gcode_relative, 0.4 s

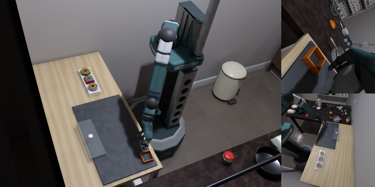R 470 509 882, 37 -8 -93, 20 98 0, 51, tips 15 1 125, 15 92 126, 6 43 74. Base. Camera 1026 1269 2287, -37 -57 -73, -89 43 12

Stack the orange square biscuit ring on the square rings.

G91 G1 X-8.3 Y57.3 Z-22.7 A-0.5 B-1.0 C4.9 S51.6
